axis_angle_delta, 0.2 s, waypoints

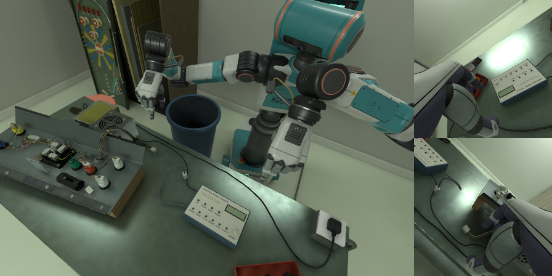R 370 -503 143, 1 5 -100, 99 -16 1, 33, tips 15 12 122, 15 84 123, 6 36 87, -9 31 78, -19 32 71. L 580 -129 213, -6 -7 -100, -97 24 5, 33, tips 15 -12 122, 15 -85 122, 6 -37 86, -9 -31 78, -19 -32 70. Camera 870 -252 601, -66 -8 -75, -18 98 6

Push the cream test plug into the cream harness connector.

right position: 2.4 -0.7 -1.8; rotation: 0.36 -0.14 -0.92 5.4; gripper: 2.4; thumb: 0.0 0.4 0.0; index: 0.0 -1.1 0.0; middle: 0.1 0.0 -0.1; ring: 0.0 0.0 0.0; little: 0.1 0.0 0.1
left position: -0.3 -4.5 -2.5; rotation: -0.39 0.16 -0.90 6.6; gripper: 2.6; thumb: 0.0 -0.4 0.0; index: 0.0 0.9 0.1; middle: 0.0 0.0 0.0; ring: 0.0 -0.1 0.0; little: 0.0 0.0 0.0
